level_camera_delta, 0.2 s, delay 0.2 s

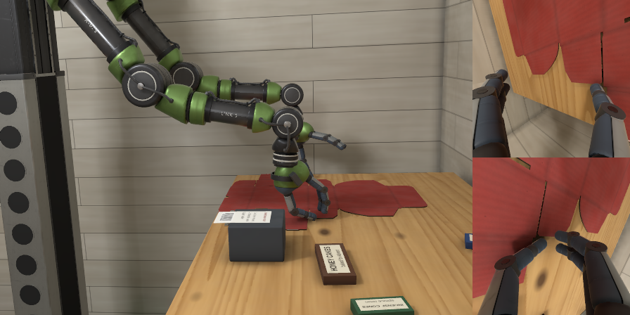R 181 383 1226, 55 82 15, 79 -57 21, 12, tips 0 -15 146, 12 14 146, -12 14 146. L 266 340 1616, 62 71 -32, -63 70 33, 126, tips 0 73 146, 12 -74 147, -12 -74 147. Base. Camera 1187, -1 19 98, 100 4 0

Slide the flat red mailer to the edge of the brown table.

R462501505496480509504t500496501i500500500m500500500 L463508489508520512500t500503499 B500500500
